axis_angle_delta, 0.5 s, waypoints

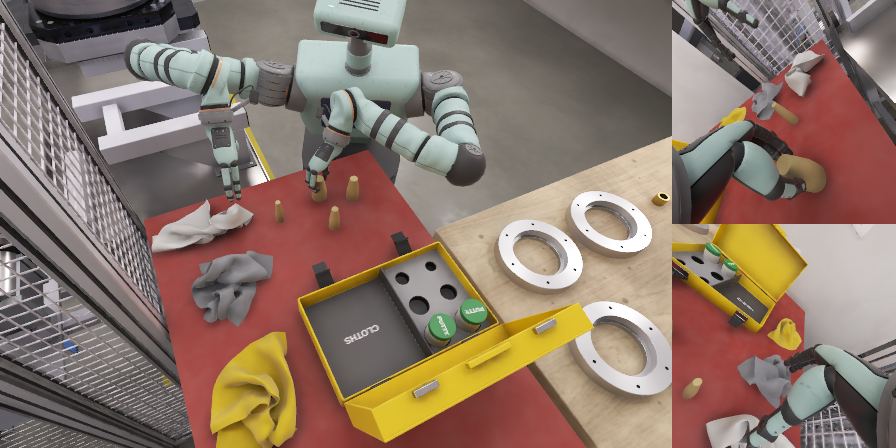R 487 -251 182, -1 0 -100, 98 22 0, 81, tips 13 -10 103, 18 89 104, 3 90 105. L 375 -85 58, 0 0 -100, -84 54 0, 27, tips 13 -16 105, 18 -57 106, 3 -55 106. Base. Camera 1039 -32 792, -59 0 -81, -5 100 3

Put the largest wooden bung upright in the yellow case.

right position: 0.0 0.0 0.0
left gripper: 0.8; thumb: 0.1 -1.3 -0.3; index: -0.1 0.9 -0.2; middle: 0.0 0.5 -0.1
